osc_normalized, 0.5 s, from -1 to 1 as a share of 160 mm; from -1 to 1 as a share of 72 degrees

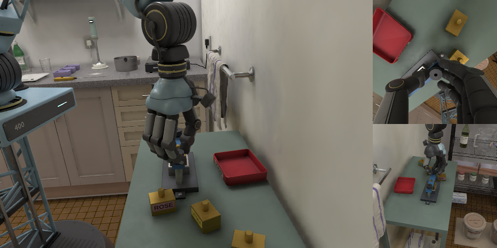R 672 -127 109, -1 0 -100, -51 -86 0, 26, tips 0 -23 175, 30 17 176, 0 26 178, -30 18 176. Camera 819 -663 403, -21 90 -38, 98 20 -5

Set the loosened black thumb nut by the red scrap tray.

[-0.005, -0.004, 0.004, 0.002, -0.001, 0.710, 0.85, 0.000, -0.014, 0.005, 0.000, 0.006, 0.007, 0.000, 0.014, 0.003, 0.000, 0.007, 0.002]
